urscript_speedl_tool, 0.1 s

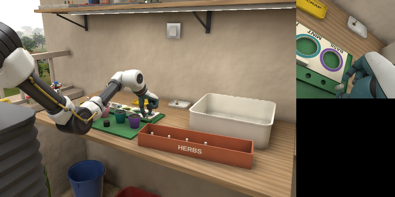R -9 428 1062, 0 100 0, 64 0 77, 11, tips 15 28 124, 15 65 125, 6 44 74, -10 40 66, -21 39 59. Base. Camera 479, 0 31 95, 100 1 0

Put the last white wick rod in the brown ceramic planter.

speedl(in_tool([0.000, -0.002, 0.023, 0.00, 0.09, -0.09]), a=5)
rq_move(240)
set_thumb([0.000, 0.000, 0.000])
set_index([0.000, 0.000, 0.000])
set_middle([0.000, 0.000, 0.000])
set_ring([0.000, 0.000, 0.000])
set_little([0.000, 0.000, 0.000])
set_base([0.000, 0.000, 0.00])
